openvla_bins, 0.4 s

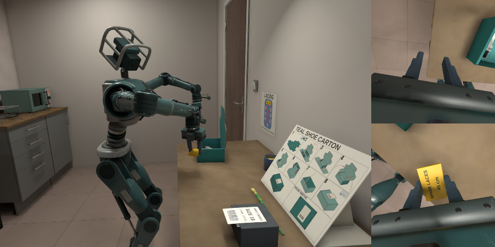R 49 138 1149, 11 93 36, 88 7 -46, 43. L 103 -38 1644, 16 96 21, -5 22 -98, 40. Base. Camera 507, -3 -98 -22

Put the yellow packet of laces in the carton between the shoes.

152 112 174 130 206 146 77 128 128 128 128 128 128 92 128 128 128
